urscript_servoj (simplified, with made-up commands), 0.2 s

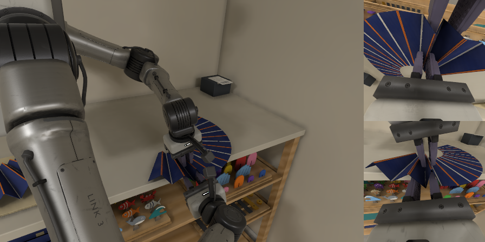R joints -1 49 -29 100 142 -56 55, 372 -210 843, 14 99 0, 95 -13 29, 22. L joints 70 -8 -99 92 57 -96 9, 385 -149 873, 26 14 -95, -96 8 -26, 11. Torso joints 430. Base. Camera 19 -650 1315, 50 73 -46, 84 -54 7
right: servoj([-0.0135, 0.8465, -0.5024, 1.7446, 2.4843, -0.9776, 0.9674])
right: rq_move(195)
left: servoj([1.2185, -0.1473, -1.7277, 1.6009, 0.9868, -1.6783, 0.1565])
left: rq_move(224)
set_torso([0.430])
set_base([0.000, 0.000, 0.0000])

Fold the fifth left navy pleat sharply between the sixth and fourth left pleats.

right: servoj([-0.0063, 0.8489, -0.5131, 1.7415, 2.4934, -0.9746, 1.0044])
left: servoj([1.2008, -0.1459, -1.6781, 1.5247, 1.0960, -1.6786, 0.0645])
left: rq_move(184)
